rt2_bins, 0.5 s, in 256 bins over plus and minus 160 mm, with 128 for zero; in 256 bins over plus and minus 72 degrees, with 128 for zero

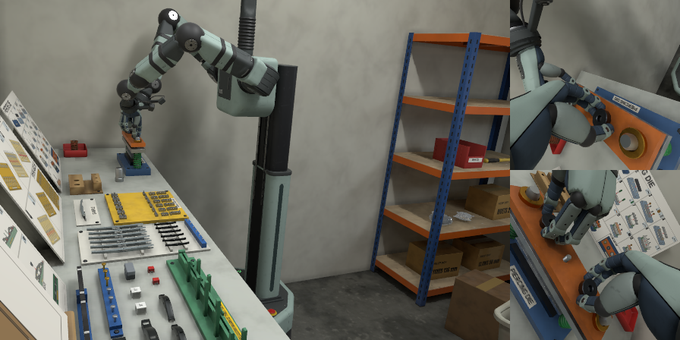R 472 -108 136, 0 0 -100, 96 28 0, 20, tips 12 22 104, 21 54 106, 5 55 105, -8 36 47. L 471 -3 137, 0 -1 -100, 34 94 -1, 21, tips 14 -23 104, 20 -55 105, 5 -57 105, -8 -36 47. Base. Camera 734 1629 470, -41 -87 -26, -91 40 8

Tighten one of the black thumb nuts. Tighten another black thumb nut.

0 129 128 129 129 127 71 237 128 128 128 128 128 128 128 128 128 128 128 128 128 129 128 128 128 70 237 128 128 128 128 128 128 128 128 128 128 128 128 128 128 128
